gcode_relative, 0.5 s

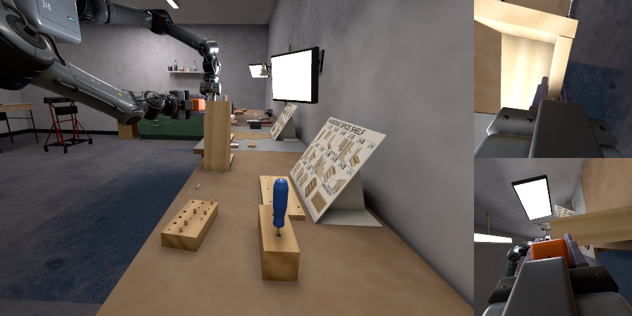R 501 20 1172, 74 68 -3, 1 -5 -100, 46. L 546 267 1138, -8 -28 -96, -97 23 1, 22. Base. Camera 487 -873 1227, 16 95 -28, 99 -17 2

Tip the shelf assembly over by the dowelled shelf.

T1 G91 G1 X0.3 Y1.1 Z0.0 A0.0 B0.0 C0.0 S36.0
T2 G91 G1 X0.0 Y0.0 Z0.0 A0.0 B0.0 C0.0 S0.2
